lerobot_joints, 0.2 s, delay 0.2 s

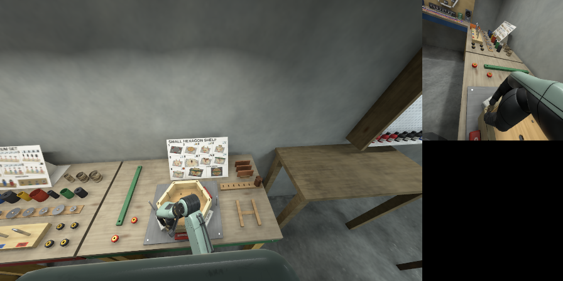R joints -109 -1 117 30 -93 -27, -167 338 114, -8 -20 -98, -84 53 -4, 9, tips 20 36 148, 21 76 150, 8 52 88, -13 48 78. Torso joints 755. Base. Head 86 42. Camera 36 84 902, 5 74 -67, 100 -7 0
{"j1.pos": -108.7, "j2.pos": -1.2, "j3.pos": 117.5, "j4.pos": 29.6, "j5.pos": -92.8, "j6.pos": -26.9, "grip.pos": 7, "thumb_x.pos": 19.7, "thumb_y.pos": 36.3, "thumb_z.pos": 148.5, "index_x.pos": 20.8, "index_y.pos": 76.0, "index_z.pos": 150.2, "middle_x.pos": 7.8, "middle_y.pos": 52.0, "middle_z.pos": 87.6, "ring_x.pos": -13.3, "ring_y.pos": 48.1, "ring_z.pos": 78.1, "t1.pos": 754.5, "forward.pos": 0.0, "left.pos": 0.0, "turn_left.pos": 0.0, "pan.pos": 86.0, "tilt.pos": 42.0}

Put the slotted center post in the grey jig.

{"j1.pos": -107.4, "j2.pos": -1.1, "j3.pos": 119.4, "j4.pos": 29.4, "j5.pos": -94.2, "j6.pos": -25.7, "grip.pos": 19, "thumb_x.pos": 19.6, "thumb_y.pos": 25.2, "thumb_z.pos": 148.5, "index_x.pos": 19.8, "index_y.pos": 86.5, "index_z.pos": 150.2, "middle_x.pos": 7.6, "middle_y.pos": 52.4, "middle_z.pos": 89.1, "ring_x.pos": -13.3, "ring_y.pos": 48.0, "ring_z.pos": 79.4, "t1.pos": 754.5, "forward.pos": 0.1, "left.pos": 0.0, "turn_left.pos": 0.0, "pan.pos": 85.9, "tilt.pos": 42.0}
